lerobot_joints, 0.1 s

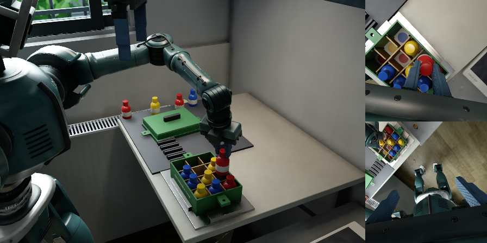R joints 158 6 -118 66 -23 107 -127, 351 -25 1410, 0 0 -100, 0 -100 0, 110. L joints 100 33 -106 89 84 -87 -60, 533 210 1015, 12 25 -96, 90 -43 0, 23. Torso joints 454. Base. Camera 529 -637 1597, -12 86 -49, 99 13 -1
{"right_j1.pos": 158.3, "right_j2.pos": 6.1, "right_j3.pos": -118.3, "right_j4.pos": 66.4, "right_j5.pos": -22.9, "right_j6.pos": 106.7, "right_j7.pos": -127.4, "right_grip.pos": 100, "left_j1.pos": 99.6, "left_j2.pos": 33.4, "left_j3.pos": -106.4, "left_j4.pos": 88.8, "left_j5.pos": 84.2, "left_j6.pos": -86.9, "left_j7.pos": -60.3, "left_grip.pos": 20, "t1.pos": 454.2, "forward.pos": 0.0, "left.pos": 0.0, "turn_left.pos": 0.0}

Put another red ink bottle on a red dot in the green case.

{"right_j1.pos": 158.3, "right_j2.pos": 6.1, "right_j3.pos": -118.3, "right_j4.pos": 66.4, "right_j5.pos": -22.9, "right_j6.pos": 106.7, "right_j7.pos": -127.4, "right_grip.pos": 100, "left_j1.pos": 99.4, "left_j2.pos": 33.4, "left_j3.pos": -106.5, "left_j4.pos": 88.8, "left_j5.pos": 84.0, "left_j6.pos": -86.8, "left_j7.pos": -60.3, "left_grip.pos": 16, "t1.pos": 454.2, "forward.pos": -0.2, "left.pos": -0.1, "turn_left.pos": 0.0}
